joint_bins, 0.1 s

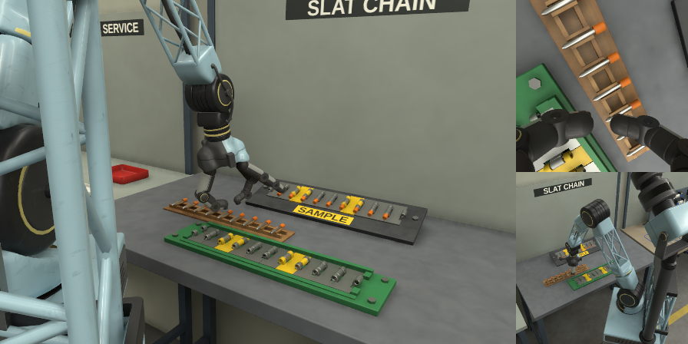R joints 13 25 -22 126 9 20 34, 524 -320 63, 11 -19 -98, 26 -94 21, 16, tips 0 -21 158, 30 123 159, 0 19 160, -30 125 157. Torso joints 504. Camera -375 -205 394, 95 -19 -26, -19 -98 2

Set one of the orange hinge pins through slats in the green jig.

119 132 124 122 122 137 154 26 128 128 128 128 128 128 128 128 128 128 128 128 128
